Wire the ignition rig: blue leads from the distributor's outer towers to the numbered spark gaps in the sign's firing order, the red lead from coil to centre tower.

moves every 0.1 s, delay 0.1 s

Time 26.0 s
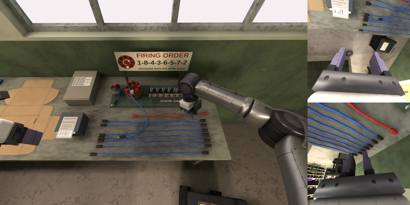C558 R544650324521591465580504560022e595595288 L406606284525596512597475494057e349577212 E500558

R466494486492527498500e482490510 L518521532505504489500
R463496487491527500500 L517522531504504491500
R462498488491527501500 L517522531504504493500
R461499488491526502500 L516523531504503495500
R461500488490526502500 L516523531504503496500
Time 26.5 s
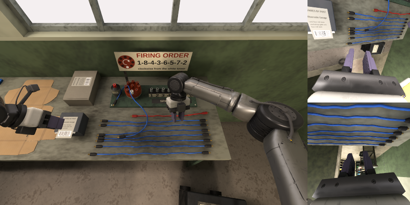C558 R524648317500584446599509514025e586596291 L415618301542589517591461484027e357604227 E500558

R462501489490527502500 L515523531504503497500
R461501490491527503500e493513498 L515523530504504498500
R461500490491526503500e494516496 L515523530503504500500
R461500490490526503500e495520494 L514524531503503502500
R460501491490526503500 L514524530504503503500
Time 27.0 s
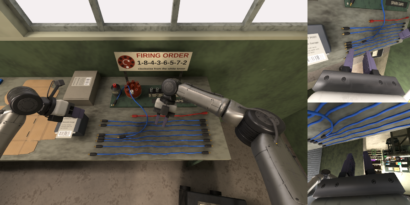C558 R503648311467572439592511463025e582605290 L423631318545587519588460476027e368616240 E500558

R461500491491527503500 L514524529504504504500
R461500492491527503500 L513524530504505505500
R461501493491526503500 L513525531504505506500
R460504494491526504500 L513525530504505507500
R460508495492527504500 L512525530504506509500
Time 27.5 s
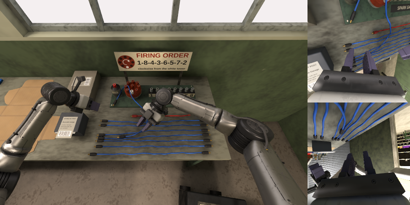C558 R481649307436560451563504423025e579614286 L431644334538590521589471465027e380622252 E500558

R461515497493526505500e493518492 L512525530505506510500
R461520500495525506500 L512525530505507511500
R464525502497523506500 L511524528505507512500
R468527503498520506500 L510522526505507513500
R475524503499516505500 L507517521504506511500
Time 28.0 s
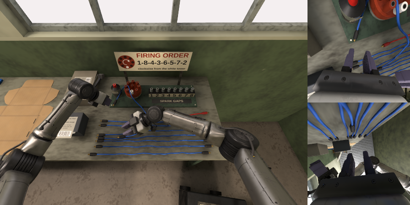C558 R461660307415548478524500403025e573625281 L437658350522594525587493452027e393623265 E500558

R482517503500511503500 L505512515503504507500
R491509502501506502500 L502506508502502504500
R497504501
hold
hold
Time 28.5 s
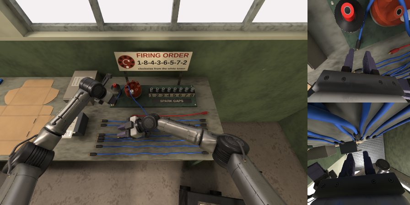C558 R456664308412545488514500401025e570629278 L438661354516595527585500448027e397623268 E500558

hold
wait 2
R500504499500500500494 L501506503500500500494
R500507498 L503512506499500500500
R500510497 L504517507
R501511496 L504518507
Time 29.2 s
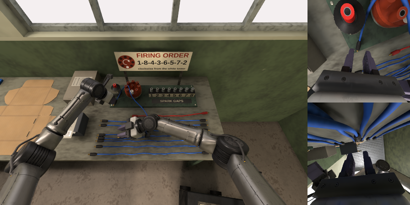C558 R456666307412545488514500401025e569631277 L439664356516595526585500448027e399624269 E500558

R500511496 L504516506
R500509498 L503513505500499501500
R500509500 L502510504
R500509500 L501509503
R499509499 L501509502
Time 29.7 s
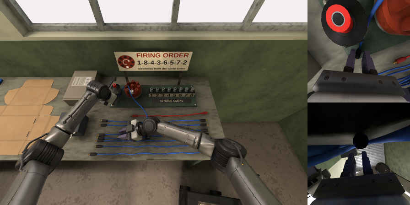C558 R457672306412545488514500401019e568634275 L441672359515595526586500449021e404625271 E500558

R499509499 L501509502
R500506500
hold
R501501500500500499500 L500500500
R501501500500500499481 L500500500500500500479
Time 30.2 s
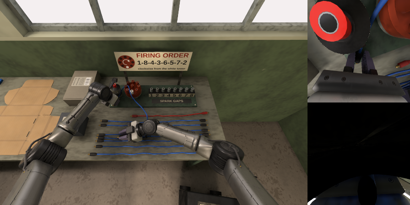C558 R456675306412545488514500401019e567635274 L441674359515595526586500449021e405626271 E500558

hold
hold
L500500500
hold
hold
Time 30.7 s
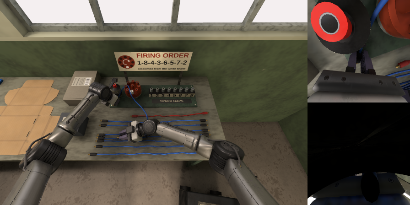C558 R456674306412545488514500401014e567635274 L441675360515595526586500449014e405626271 E500558

hold
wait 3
R501494500500499498500 L501492500499500500500
R502487500500499496500 L502483500
R502481501501498495500 L502476502499501501500
R502479500502496494500e505475518 L502474501498501501500
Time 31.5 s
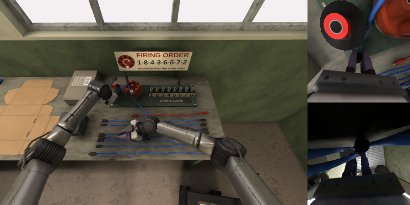C558 R457670306414550487515500401014e569630278 L442668360515596525586500448014e404624272 E500558

R503477498502493492500 L501470498497502502500
R505476497503489491500 L499466497496503503500
R505476497503486491500 L498463496496504503500
R505476496503485491500 L498462496496504502500
R505476496503485490500 L497464495496504502500
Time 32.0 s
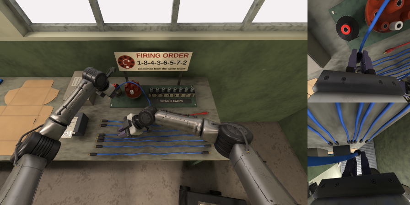C558 R459657304427563474535501406014e568616287 L441650358512598518583500444014e402616276 E500558

R505478496503486491500 L497467496496504502500
R504483497502489493500 L498474497497503502500
R503489498501493495500 L499482498498502502500
R502495499 L500492498
R501499499500499499500
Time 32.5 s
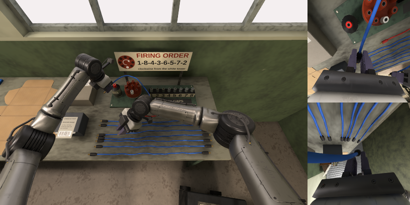C558 R461650303440572465551500414014e565607291 L440638356509599513580500440014e401611279 E500558

R500500500
hold
hold
hold
hold
R504498499501496500500 L499500498500502500500
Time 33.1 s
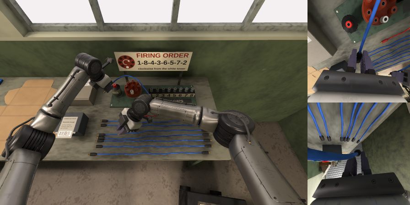C558 R461650303441572464551499414014e565607292 L440638356509599513580500440014e401611279 E500558

R509496498502491500500 L497500496499505500500
R515494496502485499500 L494500493499508501500
R519493495503481497500 L493500491499510501500
R524491494504477497500e502486505 L491500489499512502500
R527491494504473497500e503484505 L490500488498514502500
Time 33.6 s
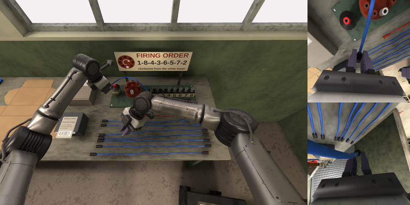C558 R469647301452575455570502429014e567604293 L438638353509599510571501430014e397610277 E500558

R529490495504472497500 L491501488498514502500
R530491496504472497500 L491503488498514502500
R531493497503472497500 L490505488498514502500
R532496499502472497500 L490507489498514502500
R533498501502471498500 L491508491499513502500
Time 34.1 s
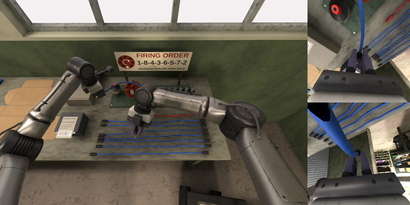C558 R485642299483580443596502473014e568597295 L433640346507600505550500414014e392610273 E500558

R535500504501471498500 L492510492499511502500
R536502506500472498500e504490502 L493512493499510502500
R537505508500472498500e505489502 L493513494499510502500
R538507510499471499500e505483503 L493514495499511502500
R539508511498471499500e504477504 L494516496500510502500
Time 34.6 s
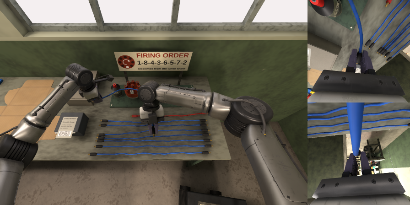C558 R504643302516581444597499526014e571591296 L428646342504600502531500405014e389611270 E500558

R539508513498472498500e502475504 L494517496500509503500
R539509513498472498500e502476503 L494518496500509503500
R539510514498472498500e500477503 L494518497500509502500
R539511516497472498500e500480502 L494519497499509502500
R540513519497472496500 L494521497499509502500
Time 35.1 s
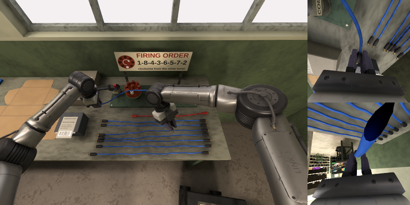C558 R525649309545578456571499571014e572579298 L425655340500600501514501401014e388614268 E500558

R541515521497472495500 L494523497500509503500
R542518524496473493500 L494526498500507503500
R541520526496475491500 L495527498500506503500
R536519524497478491500 L496524500500505502500
R529517520498482493500 L496520500500504502500
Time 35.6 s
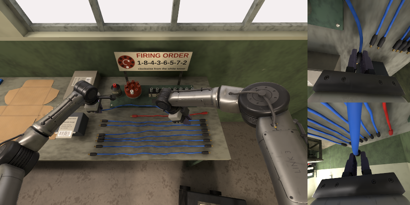C558 R547658322570568479529499596014e573581297 L422669339495600500500500400014e389617266 E500558

R520513515498487495500 L498517500500503502500
R512510510499491496500 L499515500500502503500
R506508506500494497500 L500515500
R504507504500497497500 L500514500500500502510
R502504502 L500508500501500502507
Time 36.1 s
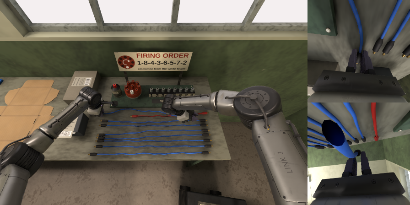C558 R556664328579561492510500600014e572584297 L421678339491600500496500400014e391620266 E500558

L500502500
R500500500500500500500 L500500500500500500500
hold
hold
hold
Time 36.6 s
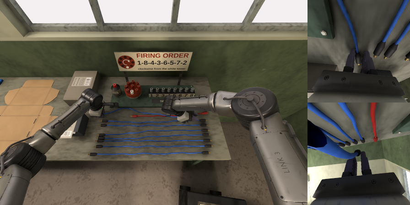C558 R556665329580560492509500600014e571585297 L421679339490599501496500400022e391620266 E500558

hold
hold
hold
hold
hold
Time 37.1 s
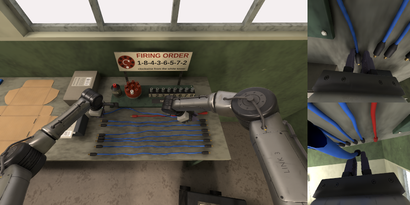C558 R556665329580560492510500600014e571585297 L421679339490599501496500400021e391620266 E500558

hold
L500491500500500500506
L499483500500500502500
L498482500500499507500
L498487500500498513500
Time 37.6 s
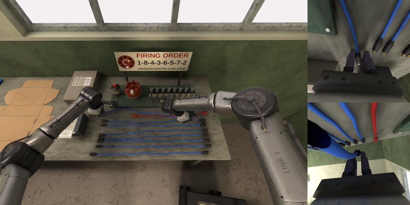C558 R556665329580560492510500600014e571585297 L421674339485599501497500400021e391618267 E500558

L498491499500498520500
L498494499500497525500e514493516
L498495499499497527500
L497493499499497527500
L497492498499497527500
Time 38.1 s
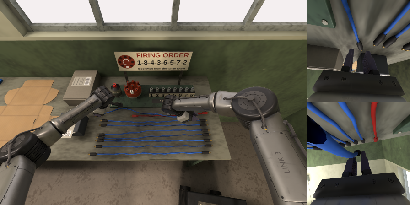C558 R556664329580560492510500600014e572584297 L419670339444583498502499400027e398615275 E500558

L498492498500497527500
L499493499500497525500
L500494499500497522500e521490514
L500495499500498516500e516482516
L499495500500499511500e511482513
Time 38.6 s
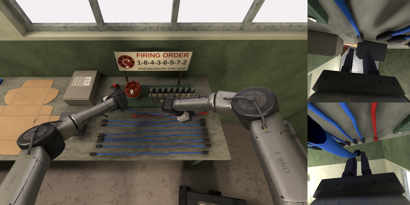C558 R556664329580560492510500600014e571585297 L419666338415553494507500400027e409612282 E500558

Le506490508
hold
R500500500 L500500500500500500500
hold
L500500500
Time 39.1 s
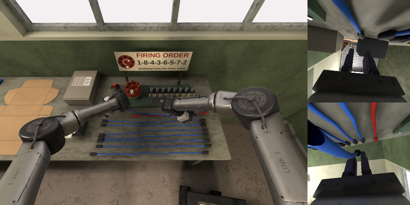C558 R556664329580560492510500600014e571584297 L419665338413549494508501400027e411609284 E500558

hold
hold
hold
hold
L499506501500499501500
L499512501
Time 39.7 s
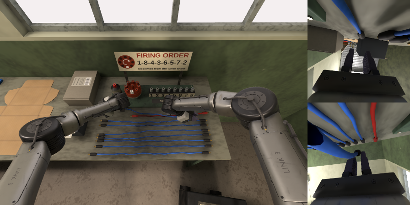C558 R556664329580560492510500600014e571585297 L419666338413549494508501400027e412610284 E500558

L500514501499500501500
L499513501499500501500
L499512501
L500510500
L500509500
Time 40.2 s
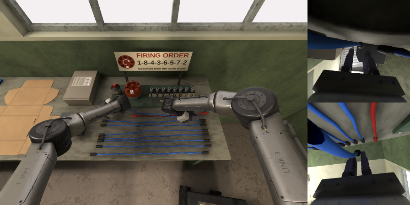C558 R556664329580560492510500600014e571585297 L418673338412547492509500400027e416613284 E500558

L500509500
L501506500
hold
hold
L499500500500500500473
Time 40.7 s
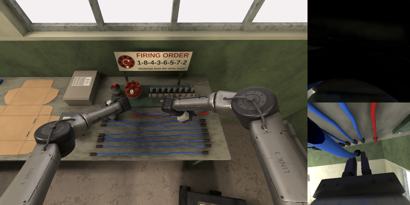C558 R556664329580560492510500600014e571585297 L418676338412547492509500400027e417615284 E500558

hold
L500500500
hold
hold
hold
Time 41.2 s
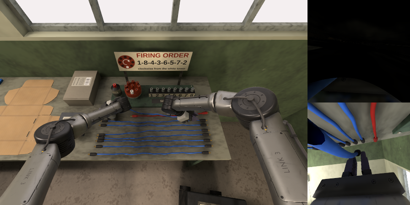C558 R556664329580560492510500600014e571585297 L418676338412547492509500400015e417615284 E500558

hold
hold
hold
hold
L500500500500500500510
L500500500500500500508
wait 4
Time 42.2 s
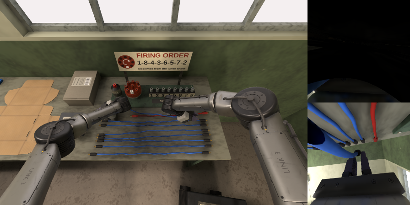C558 R556664329580560492510500600014e571585297 L418676338412547492509500400023e417615284 E500558

R502501499
R506502498
R510502497
R511502497
R508502497
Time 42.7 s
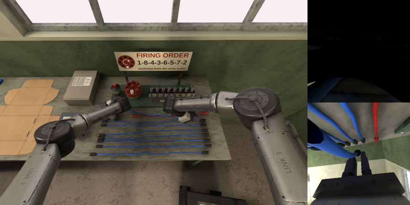C558 R559665328580560492510500600014e574584297 L418676338412547492509500400023e417615284 E500558

R504501499
hold
hold
hold
hold
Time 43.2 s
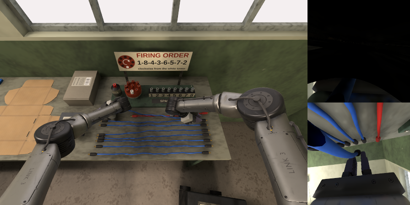C558 R560665327580560492510500600014e575584296 L418676338412547492509500400023e417615284 E500558

L503500500500498500500
L506500499500495500500
L508500499500494500500
L507500499500495500500
L504500500500497500500
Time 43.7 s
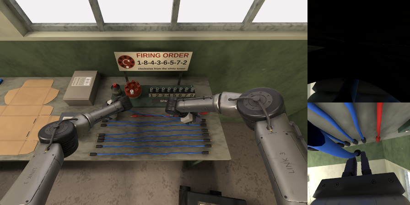C558 R560665327580560492510500600014e575584296 L421676338413547487515500401023e422615284 E500558

hold
hold
L500500500500500500477
hold
hold
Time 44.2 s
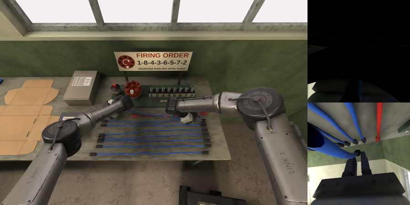C558 R560665327580560492510500600014e575584296 L421676338413547485517500401023e422616284 E500558

hold
hold
hold
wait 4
R500499500501500501500 L500491500501500500500
R500498500502500502500 L500482500503500498500
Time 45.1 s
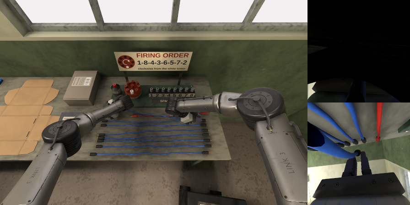C558 R560665327580560492510500600014e576584296 L421675338413547485517500401015e421615285 E500558

R501494502506501505500 L500479500509501495500
R502490504511501508500 L500481500515503492500
R503487504515502511500 L501482499520504489500
R503486504517503514500 L503482499522503487500
R502486506517503515500 L505481500523503486500e466489488
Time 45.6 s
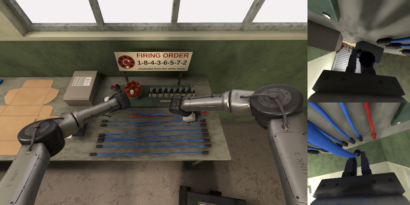C558 R561661329570571503513483598014e587577294 L422665338420560503514523404015e403609281 E500558

R500487508517504515500 L507481501523502485500
R498489509517505515500 L509481501522501484500
R497489510517505516500 L511482500522501484500
R496490510517505516500e523494490 L515482500521500483500
R495491511516506516500e520495490 L517483501520499481500
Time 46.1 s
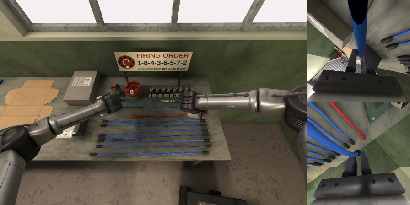C558 R560654333548585523529459587014e601572289 L427655338440573534523556420015e390607273 E500558

R493492511515507517500e519499491 L519483503519498480500
R491492511514508519500e519502490 L521483503518496480500
R490492510512510520500 L525485504515494478500
R489493510511511520500 L528486505513493477500
R487494511509511520500 L529488508510492476500
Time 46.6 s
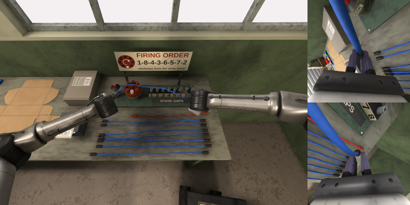C558 R556649339523589540557454568014e610573284 L439645340466576555553564444015e387610269 E500558

R486496513507511520500 L530490510508490476500
R485497516506512520500 L532493514505487477500e519510508
R486498518504513519500 L533495517503485477500e525510512
R486499521503513519500 L532497522501484478500e530511513
R486500524502513518500 L530500528500483479500e534510514
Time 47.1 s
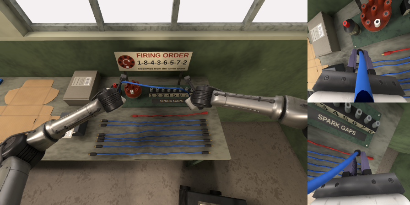C558 R548648347501588547584474547014e611580283 L455641347486580558586539467015e398616274 E500558

R490501528501512516500 L526500540499484481500
R494502533501511514500 L520500550499486483500
R498503530501508510500 L512501549499490488500
R499504525500505506500 L507504542499493493500
R497506522500503504500e485504508 L503507532500496496500
